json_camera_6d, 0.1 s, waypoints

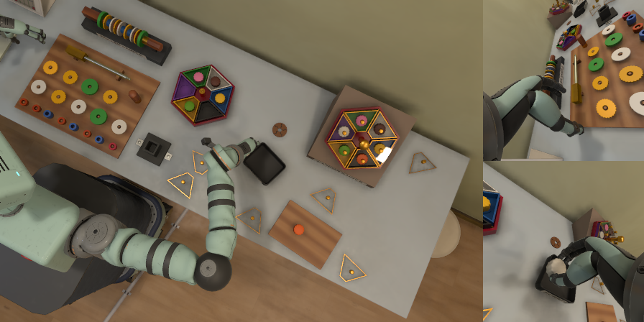R 12 -35 1186, -2 16 99, 84 -53 10, 29, tips 13 19 105, 20 61 105, 5 60 105. L -678 -386 1191, -2 15 99, -99 10 -4, 68, tips 13 1 104, 20 -79 105, 6 -80 105. Base. Camera 1279, 2 -16 -99
{"right": {"position": [0.012, -0.035, 1.186], "rotation": [-0.539, -0.833, 0.122, 0.842, -0.529, 0.104], "gripper": 0.029, "thumb": [0.013, 0.019, 0.105], "index": [0.020, 0.061, 0.105], "middle": [0.005, 0.060, 0.105]}, "left": {"position": [-0.678, -0.386, 1.191], "rotation": [0.102, 0.984, -0.149, -0.995, 0.097, -0.038], "gripper": 0.068, "thumb": [0.013, 0.001, 0.104], "index": [0.020, -0.079, 0.105], "middle": [0.006, -0.080, 0.105]}, "base": [0.000, 0.000, 0.000]}

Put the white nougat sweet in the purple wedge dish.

{"right": {"position": [-0.066, -0.119, 1.197], "rotation": [-0.575, -0.809, 0.119, 0.818, -0.565, 0.110], "gripper": 0.015, "thumb": [0.014, 0.026, 0.104], "index": [0.020, 0.058, 0.104], "middle": [0.005, 0.056, 0.104]}, "left": {"position": [-0.678, -0.386, 1.191], "rotation": [0.093, 0.985, -0.146, -0.995, 0.088, -0.041], "gripper": 0.067, "thumb": [0.013, 0.000, 0.104], "index": [0.020, -0.079, 0.105], "middle": [0.006, -0.079, 0.105]}, "base": [0.000, 0.001, 0.000]}
